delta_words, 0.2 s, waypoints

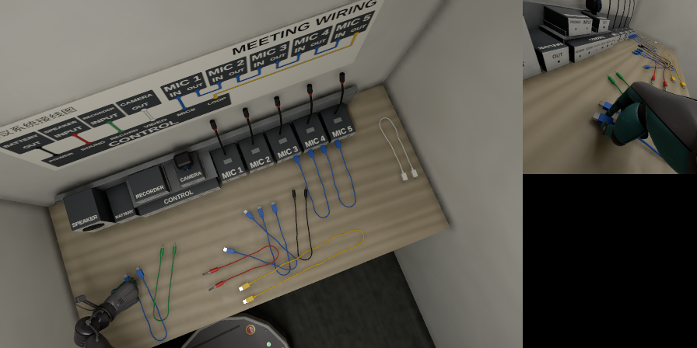R -478 1371 -138, -20 94 28, 86 3 51, 0, tips 15 37 121, 16 62 122, 7 32 76, -8 29 71, -16 29 62. Base. Camera 1404, 0 98 18, 100 0 0

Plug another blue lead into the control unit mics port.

R right 1 up 40 tipaway 0t505530485i505471488m500500500r500500498l501500502 B500500500
